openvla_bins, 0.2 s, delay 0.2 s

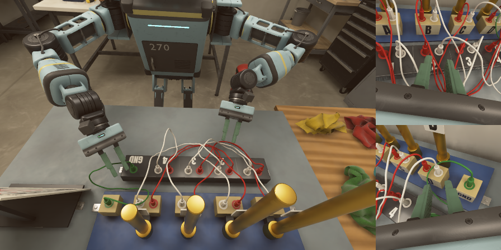R -195 127 480, 46 89 5, -79 43 -43, 23. L 141 46 576, -26 96 -6, -95 -25 17, 23. Base. Camera 593, 5 -64 -76

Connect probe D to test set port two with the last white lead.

128 94 152 118 143 138 77 157 119 131 118 129 133 77 128 128 128
